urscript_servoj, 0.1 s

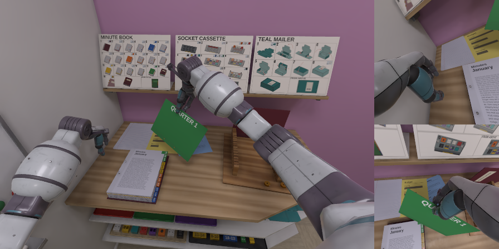R joints 69 37 -36 79 43 -100 86, 843 -342 302, 5 46 -89, 46 -80 -38, 0, tips 21 49 153, 34 65 154, 9 65 154. L joints 60 14 -37 72 25 -69 19, 896 64 156, 6 -2 -100, -98 20 -6, 52, tips 21 -22 153, 30 -94 154, 6 -94 154. Torso joints 555. Base. Head -26 34. Camera 126 -39 734, 75 -36 -56, -44 -90 0
servoj([1.2037, 0.6480, -0.6218, 1.3748, 0.7476, -1.7390, 1.4986]) # right
rq_move(255) # right
set_thumb([0.021, 0.049, 0.153]) # right
set_index([0.034, 0.065, 0.154]) # right
set_middle([0.009, 0.065, 0.154]) # right
servoj([1.0420, 0.2483, -0.6425, 1.2620, 0.4384, -1.2057, 0.3370]) # left
rq_move(144) # left
set_thumb([0.021, -0.022, 0.153]) # left
set_index([0.030, -0.094, 0.154]) # left
set_middle([0.006, -0.094, 0.154]) # left
set_torso([0.555])
set_base([0.000, 0.000, 0.0000])
set_head([-0.4524, 0.5925])

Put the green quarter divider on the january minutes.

servoj([1.1421, 0.6268, -0.5173, 1.4045, 0.8353, -1.7855, 1.6634]) # right
set_thumb([0.024, 0.071, 0.144]) # right
set_index([0.031, 0.055, 0.150]) # right
set_middle([0.008, 0.055, 0.148]) # right
servoj([1.0417, 0.2487, -0.6425, 1.2637, 0.4382, -1.2065, 0.3376]) # left
set_base([0.000, 0.000, -0.0001])
